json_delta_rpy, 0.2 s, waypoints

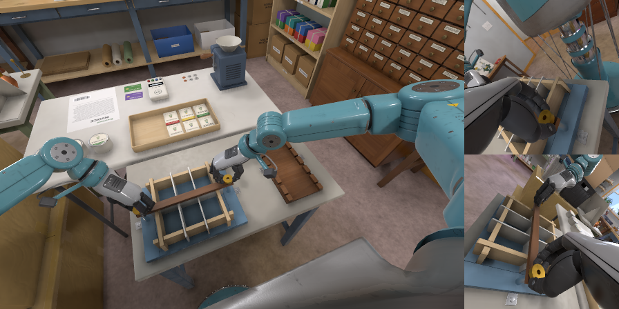R 434 -129 100, 0 -1 -100, 41 91 -1, 21, tips 15 28 124, 24 63 125, 7 64 124. L 431 133 100, 0 -1 -100, 54 84 -1, 22, tips 16 -26 125, 24 -63 125, 6 -63 125. Base. Camera 133 -27 621, 58 -22 -79, -36 -93 0

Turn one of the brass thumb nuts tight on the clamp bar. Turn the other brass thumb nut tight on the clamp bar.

{"right": {"position": {"x": -0.1, "y": 0.1, "z": -1.0}, "rotation": {"roll": 0.1, "pitch": 0.5, "yaw": -17.5}, "grip": 0.07, "thumb": {"thumb_x": 3.0, "thumb_y": 16.0, "thumb_z": -4.0}, "index": {"index_x": -2.0, "index_y": -6.0, "index_z": -2.0}, "middle": {"middle_x": -1.0, "middle_y": -5.0, "middle_z": -1.0}}, "left": {"position": {"x": -0.9, "y": 0.5, "z": 0.0}, "rotation": {"roll": 0.5, "pitch": -0.1, "yaw": -18.0}, "grip": 0.07, "thumb": {"thumb_x": 0.0, "thumb_y": -12.0, "thumb_z": -3.0}, "index": {"index_x": -1.0, "index_y": 3.9, "index_z": -0.9}, "middle": {"middle_x": -0.2, "middle_y": 4.9, "middle_z": -1.9}}, "base": {"forward": -0.1, "left": -0.1, "turn_left": 0.0}}
